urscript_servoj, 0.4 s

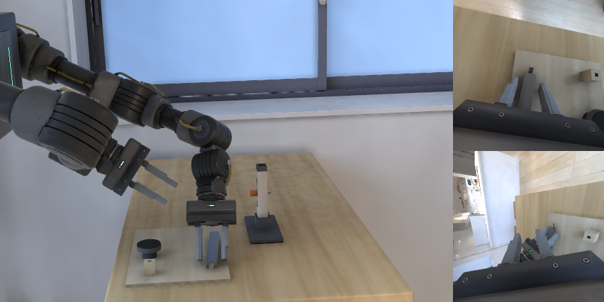R joints 79 36 -121 138 27 -101 163, 499 -186 948, 82 -8 -56, -56 -25 -79, 30. L joints 65 -10 -75 31 -60 2 -153, 586 -124 777, -3 -57 -82, -100 6 0, 43. Torso joints 736. Base. Camera 588 -1518 1367, 3 97 -25, 100 -4 -3
servoj([1.3728, 0.6241, -2.1107, 2.4015, 0.4680, -1.7684, 2.8531]) # right
rq_move(186) # right
servoj([1.1353, -0.1783, -1.3047, 0.5363, -1.0441, 0.0415, -2.6730]) # left
rq_move(156) # left
set_torso([0.736])
set_base([0.000, 0.000, 0.0000])

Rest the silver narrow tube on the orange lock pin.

servoj([1.3727, 0.6246, -2.1108, 2.4013, 0.4677, -1.7675, 2.8533]) # right
servoj([1.1352, -0.1777, -1.3048, 0.5381, -1.0436, 0.0402, -2.6721]) # left
rq_move(249) # left
set_base([0.000, 0.000, 0.0003])
